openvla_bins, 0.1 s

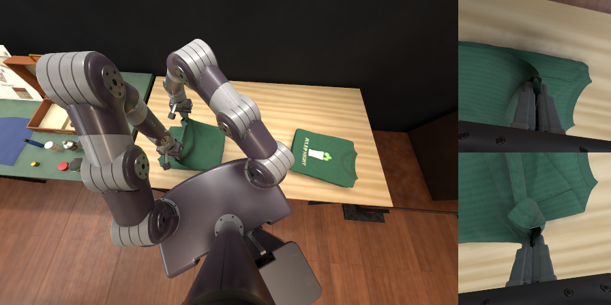R -232 -190 812, -6 34 94, -99 -10 -3, 4. L -250 19 736, -3 36 93, -100 -9 0, 7. Base. Camera 835, 0 -35 -94

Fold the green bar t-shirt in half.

123 130 133 128 128 128 0 124 130 133 129 130 126 17 128 128 128
